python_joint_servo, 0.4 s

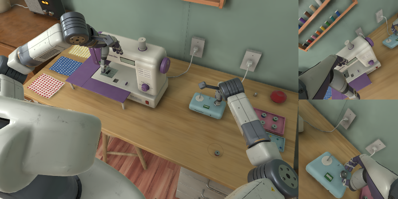R joints 62 31 -62 75 -134 61 -149, 707 -177 840, 1 0 -100, 99 17 1, 28, tips 16 26 125, 24 69 125, 6 69 125, -10 41 58, -22 41 53. L joints 80 55 -53 119 66 -98 54, 519 235 1084, 0 0 -100, -100 0 0, 96, tips 15 12 123, 21 -106 124, 4 -106 125, -13 -107 122, -28 -104 102. Torso joints 652. Camera 43 -195 1604, 54 32 -78, 45 -89 -5
right.servo_j([1.078, 0.547, -1.091, 1.306, -2.343, 1.071, -2.604])
right.gripper.move(0.028)
right.move_thumb(0.016, 0.026, 0.125)
right.move_index(0.024, 0.069, 0.125)
right.move_middle(0.006, 0.069, 0.125)
right.move_ring(-0.010, 0.041, 0.058)
right.move_little(-0.022, 0.041, 0.053)
left.servo_j([1.396, 0.968, -0.929, 2.086, 1.158, -1.710, 0.942])
left.gripper.move(0.096)
left.move_thumb(0.015, 0.012, 0.123)
left.move_index(0.021, -0.106, 0.124)
left.move_middle(0.004, -0.106, 0.125)
left.move_ring(-0.013, -0.107, 0.122)
left.move_little(-0.028, -0.104, 0.102)
torso.move(0.652)

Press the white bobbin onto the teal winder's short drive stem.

right.servo_j([1.052, 0.587, -1.095, 1.381, -2.358, 1.081, -2.567])
right.move_thumb(0.015, 0.026, 0.125)
right.move_index(0.024, 0.068, 0.125)
right.move_middle(0.006, 0.069, 0.126)
right.move_ring(-0.010, 0.040, 0.063)
right.move_little(-0.021, 0.040, 0.057)
left.servo_j([1.395, 0.969, -0.929, 2.085, 1.157, -1.708, 0.941])
